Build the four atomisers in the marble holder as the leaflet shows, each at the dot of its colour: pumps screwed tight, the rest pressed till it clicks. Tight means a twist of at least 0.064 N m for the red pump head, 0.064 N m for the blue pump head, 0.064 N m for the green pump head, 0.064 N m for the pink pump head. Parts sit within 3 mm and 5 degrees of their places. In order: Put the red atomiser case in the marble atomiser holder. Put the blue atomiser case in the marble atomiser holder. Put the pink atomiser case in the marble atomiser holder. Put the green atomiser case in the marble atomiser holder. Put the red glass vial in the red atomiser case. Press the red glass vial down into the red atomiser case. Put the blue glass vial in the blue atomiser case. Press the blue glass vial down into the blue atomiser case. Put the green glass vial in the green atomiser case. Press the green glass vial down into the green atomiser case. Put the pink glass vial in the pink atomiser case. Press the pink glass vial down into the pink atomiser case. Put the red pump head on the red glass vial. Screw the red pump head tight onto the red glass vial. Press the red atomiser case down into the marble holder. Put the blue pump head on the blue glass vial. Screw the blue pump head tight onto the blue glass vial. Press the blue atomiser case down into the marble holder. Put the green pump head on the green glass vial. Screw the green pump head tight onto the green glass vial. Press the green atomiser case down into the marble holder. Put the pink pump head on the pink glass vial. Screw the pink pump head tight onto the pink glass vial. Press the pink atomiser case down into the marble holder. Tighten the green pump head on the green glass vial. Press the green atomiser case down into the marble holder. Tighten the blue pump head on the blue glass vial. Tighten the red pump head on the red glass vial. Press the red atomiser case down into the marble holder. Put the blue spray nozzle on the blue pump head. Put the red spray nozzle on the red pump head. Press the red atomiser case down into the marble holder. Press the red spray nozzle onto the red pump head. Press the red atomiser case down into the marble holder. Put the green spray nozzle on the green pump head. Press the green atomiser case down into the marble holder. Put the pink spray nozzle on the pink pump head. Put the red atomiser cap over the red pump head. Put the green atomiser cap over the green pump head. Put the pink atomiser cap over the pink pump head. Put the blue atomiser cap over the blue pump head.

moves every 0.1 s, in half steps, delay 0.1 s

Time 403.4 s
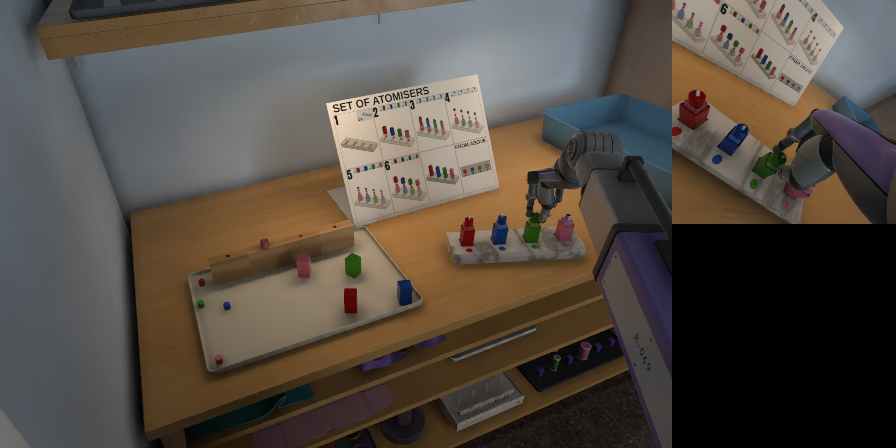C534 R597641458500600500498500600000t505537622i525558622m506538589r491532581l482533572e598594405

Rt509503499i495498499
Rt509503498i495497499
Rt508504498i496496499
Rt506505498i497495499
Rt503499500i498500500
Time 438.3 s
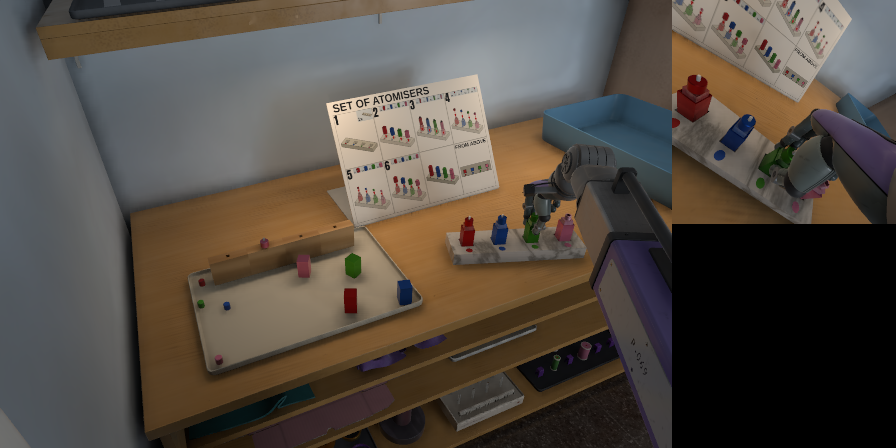C534 R598648458501600501498499600019t515530622i524563623m506563623r492528566l484531557e598600405

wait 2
R500500500
R500502500
R501504498
R499504498
R499506498
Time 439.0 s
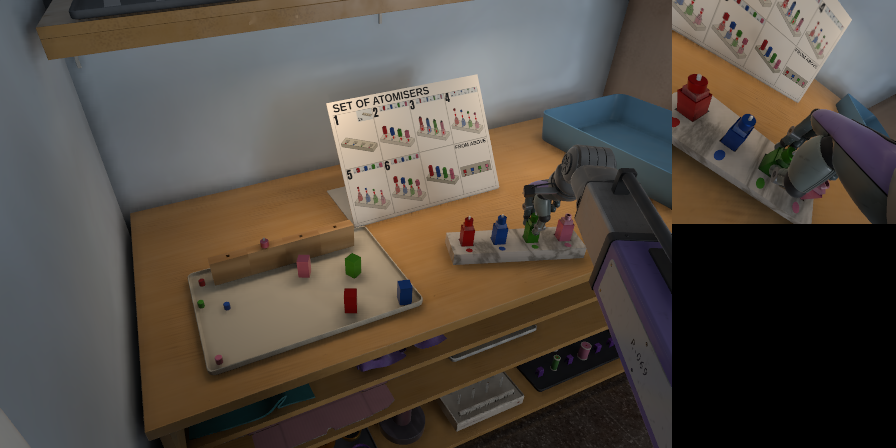C534 R598648458501600501497499600019t515530622i524563623m506563623r492528565l484531557e598600405

R500508500
R501508498
R501510498
R499514498
R500516500
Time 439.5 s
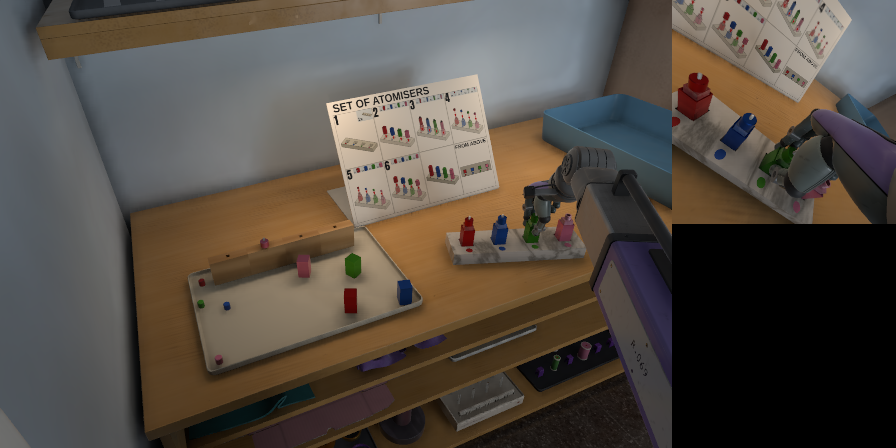C534 R598649458501600501497499600018t515530621i524564623m506563623r492528565l484531557e598601405

R500516500
R500518500
R501520498
R500500500
hold
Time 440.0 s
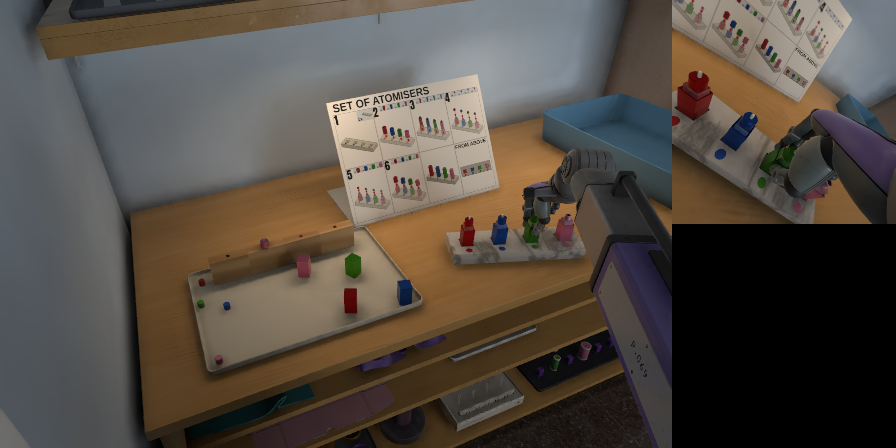C534 R598649458501600502497498600018t515530621i524564623m506563622r492528565l484531557e598601405

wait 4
Rt502517494i499491498m500490497
R501500498t501506498i500497499m500497499r500500499l500500501
Rt500499500i500501500m500501500r500500499l500500499
Rr499500500l501500500
Rt500499500r499500500l501500500
Rt500499500i500501500m500501500r500500501l500500501
Rt500497500i500503500m500503500r501500500
Rt500493500i500508500m500508500r500500503l500500505
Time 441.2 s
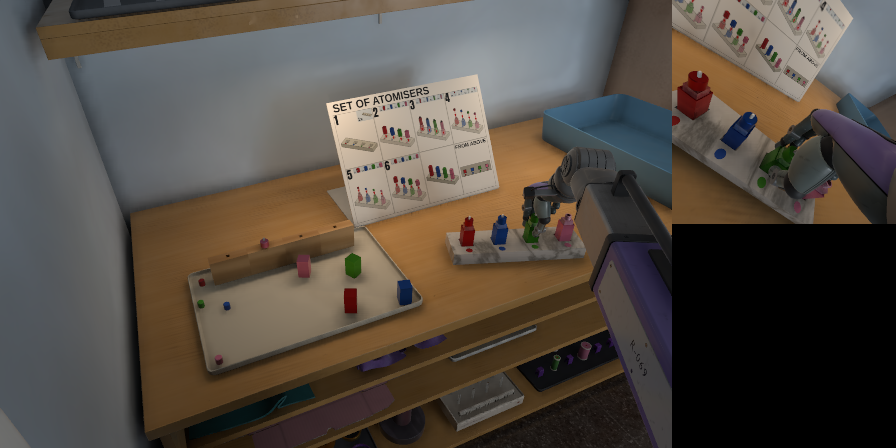C534 R598649458501600501497499600023t515528621i524566623m506566623r492528566l484531556e598601405

Rr500501506l499500505
Rt500497501i500504500l499501509
Rm500501500l499501506
Rr499503506l499501507
R498496499r499502505l500501502
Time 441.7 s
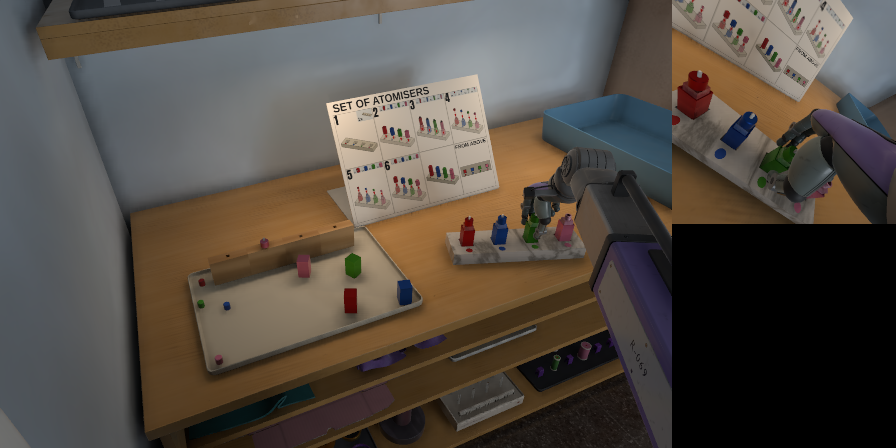C534 R598649458501600501497499600036t515522622i524573623m506573623r492529572l482531565e598601405

R498484499r499502504l500501502
R499470498l500501502
R501452498l500500504
R501442498l500500503
R500446500l500500501
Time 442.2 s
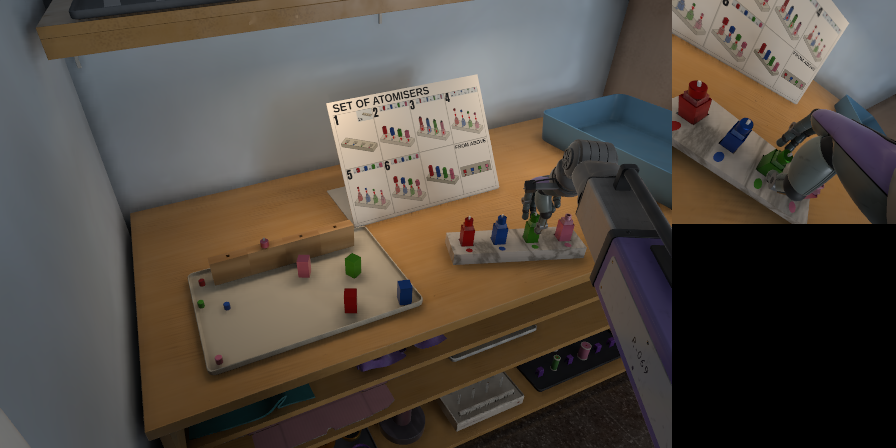C534 R597644458501600501497499600036t515522622i524573623m506573623r491531578l482533569e598597405

R500458500l500500501
R500478500
hold
R501498498
hold
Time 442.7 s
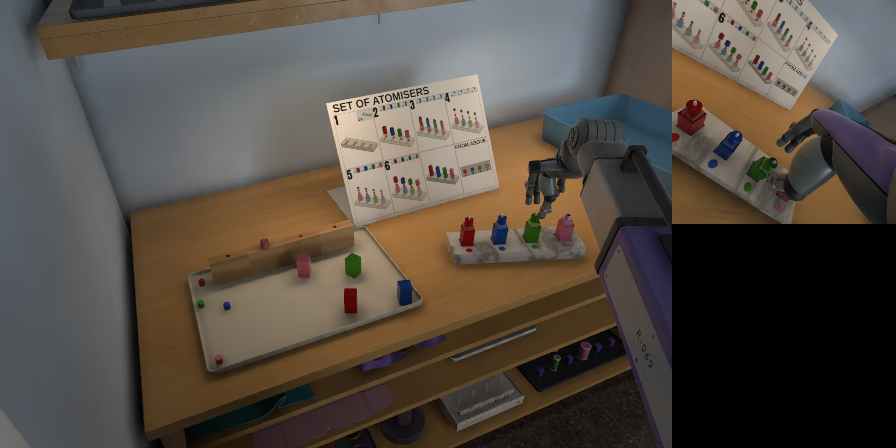C534 R598636458501600501497499600036t515522622i524573623m506573623r491531578l482532570e598590405

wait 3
Rt499496500i499505500m500497499
Rt499487502i497515500m499487495
Rt500476501i496524497m499473480
Rt500475500i495525496m500470470
Rt500480498i494516496m501478471
Rt500489498i496508497m501490486
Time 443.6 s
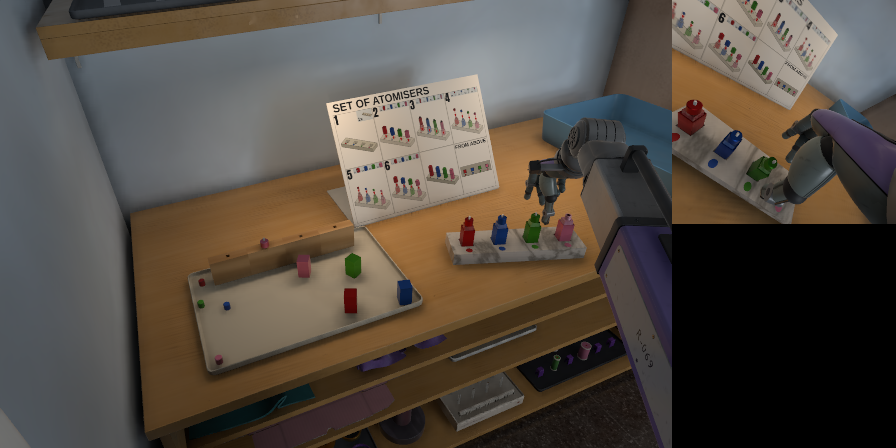C534 R598636458501600501497499600055t515501624i520596621m505547606r491531578l481532570e598590405

Rm500496493
Rm500498496
R498496499t500501500i499498501
R487484500t500505500i499495502
R469470499t500508500i499492502
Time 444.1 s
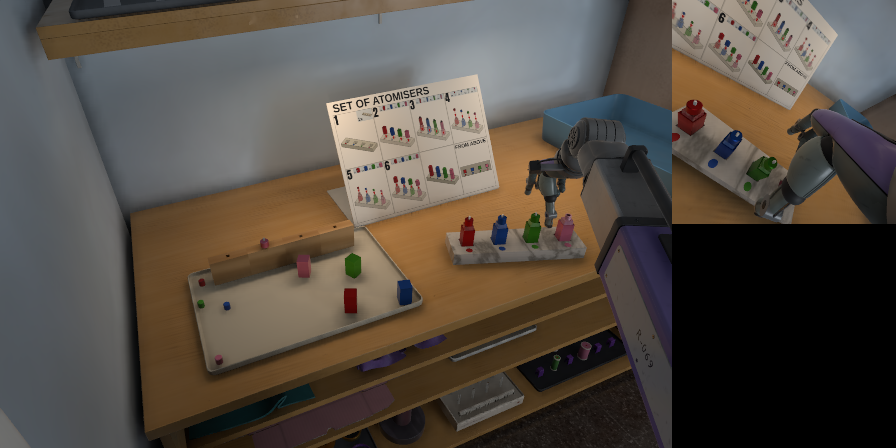C534 R598636458501600501497499600064t515491622i516603619m506536587r491531578l481532570e598590405

R437466496t500510500i500491503
R408468494t500511500i500490502
R389478494t500511500i500492502
R383486495t500511500i500492501
R378494496t500509500i500492501
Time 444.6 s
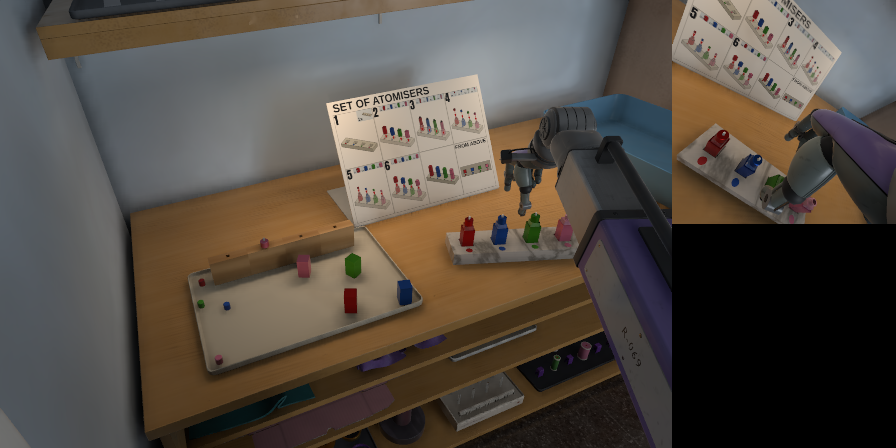C534 R582629457501600501497499600043t515505622i515590622m506536587r491531578l481532570e584585404

R381498494t500507500i500490501
R381498494t500505500i500489500
R381498494t500504500i500489500
R381498494t500505500i500492500
R378500496t500506500
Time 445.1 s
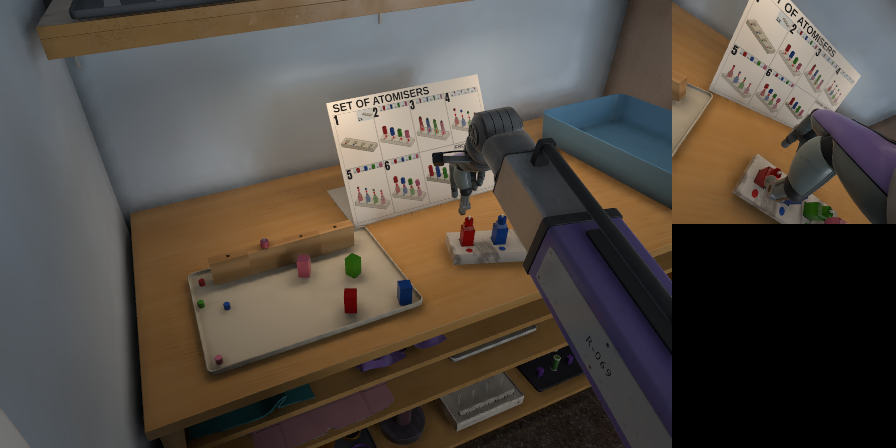C534 R555629456502600501498499600026t515515622i515577623m506536587r491531578l481532570e560584403

R378498496t500507500i499496500
R381498494498500501500t500507500
R381498494t501502499i501492499l501500500
R383500495t500500499i500499500
R381498494t500500499
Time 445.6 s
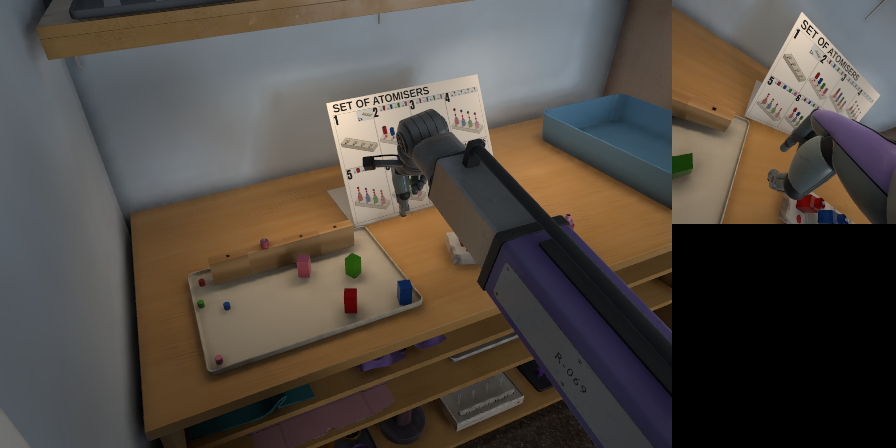C534 R523629454502600500498500600013t515524622i515568623m506536587r491531578l482532570e535583404

R381498494t500502500i500503500
R381498494
R383500495i500501500
R383502495
R383504495
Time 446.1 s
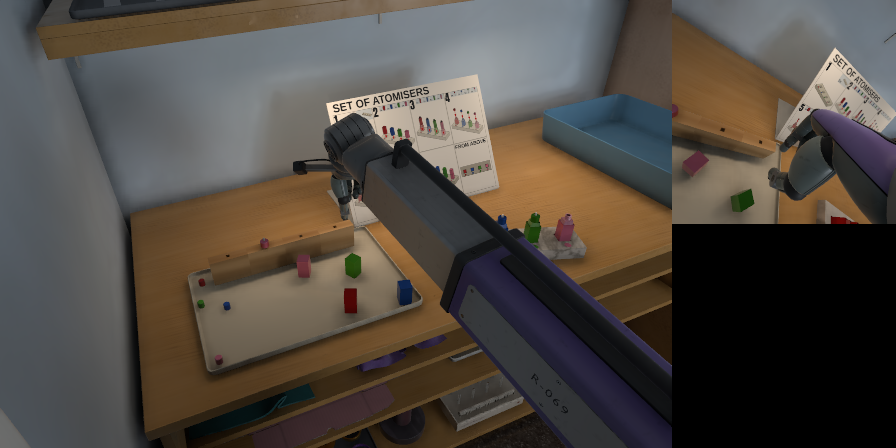C534 R494629453502600500498500600012t515526622i515568623m506536587r491531578l482532570e510583404

R383508495
R383514495
R387522494
R397530495
R426534495
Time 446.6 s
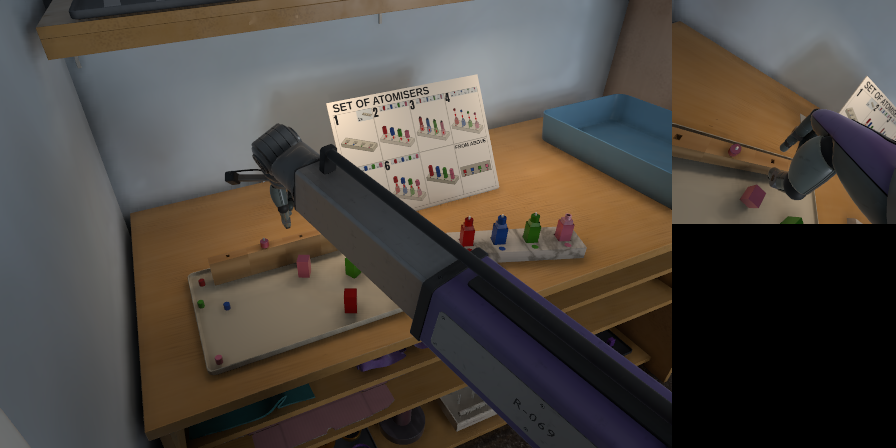C534 R468631452502600500498500600012t515526622i515569623m506536587r491531578l482532570e485585404

R453534497
R482522499
hold
hold
R502496499499500502500
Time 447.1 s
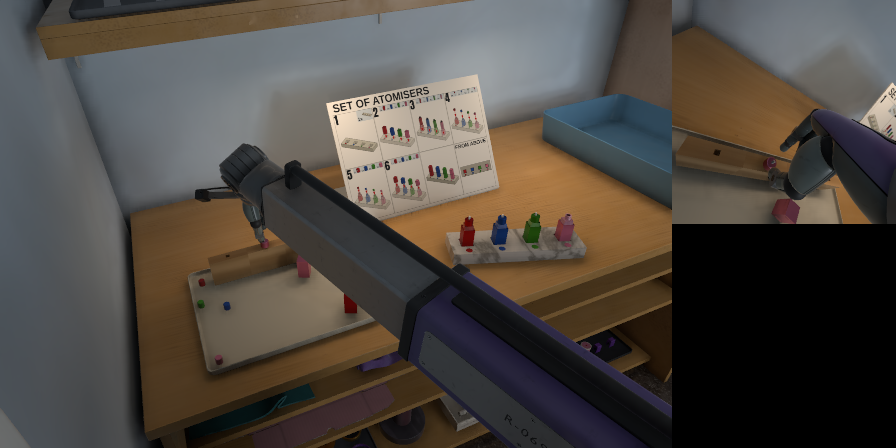C534 R454639451501600500498500600012t515526622i515569623m506536587r491531578l482532570e474591404

hold
hold
R504510499501500502500
R504520499
R504526499
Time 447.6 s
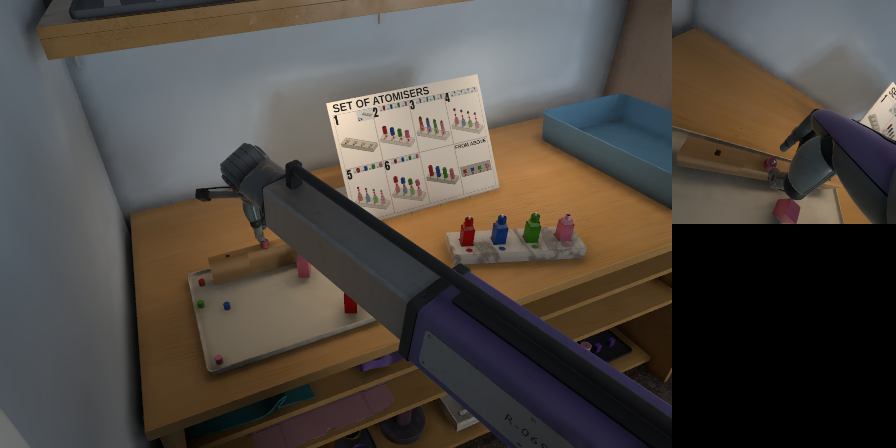C534 R454639451501600500498500600012t515526622i515569623m506536587r491531578l482532570e475592404

R502524499
R502522499
R502516499
hold
hold
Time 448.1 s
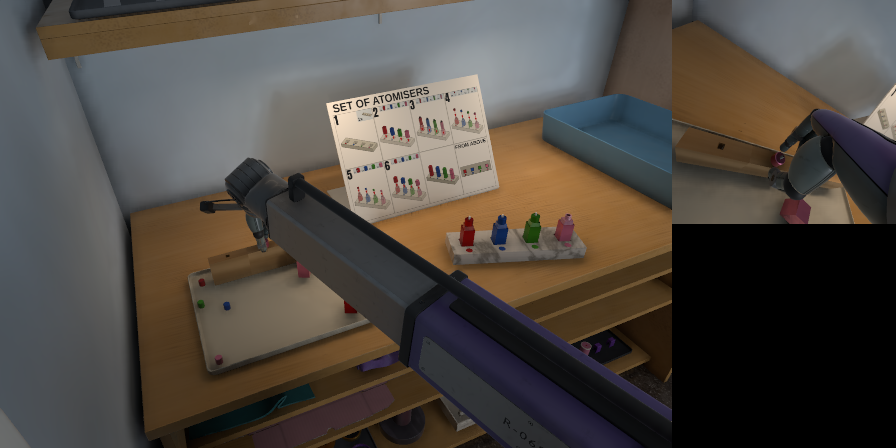C534 R454645451500600500498500600012t515526622i515569623m506536587r491531578l482532570e475597404

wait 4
R504496499
hold
hold
R502498499
hold
Rt500501500i500499500
Rt499504501i500496500
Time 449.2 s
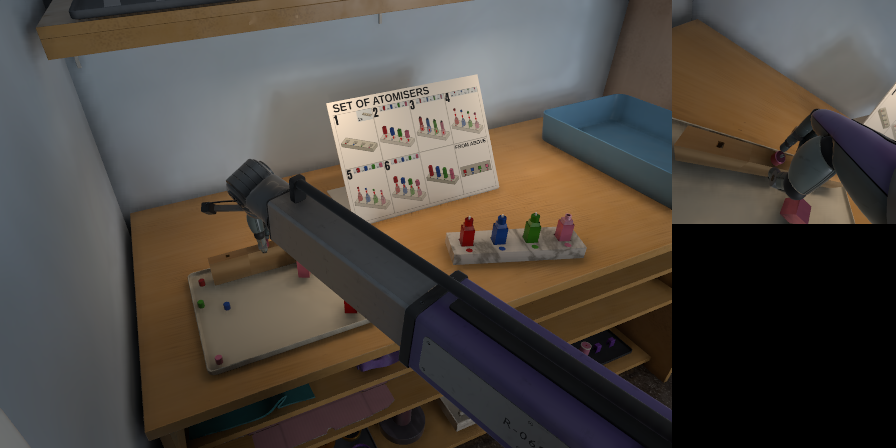C534 R455645451500600500498500600012t515526622i515569623m506536587r491531578l482532570e476597404

hold
Rt500504500i501495499
Rt500506499i500495499
Rt500506500i500498500
Ri500502500
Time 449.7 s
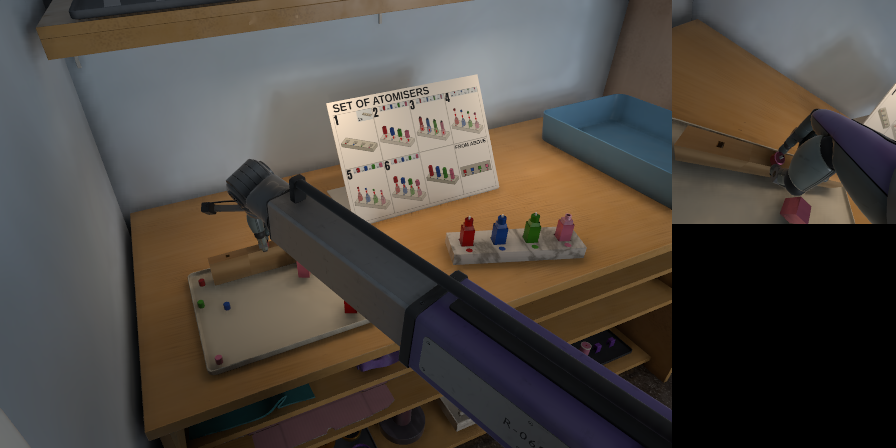C534 R455646451500600500498500600004t515531622i516563622m506536587r491531578l482532570e476597404

Rt501501499i500503500
Rt501504497i501497499m500499497r500499497l501500499
Rt501507497i501493499m501498496r500499496l501499496
Rt501510497i501490498m501498496r500499496l502499496
Rm501498496r500499496l502499496
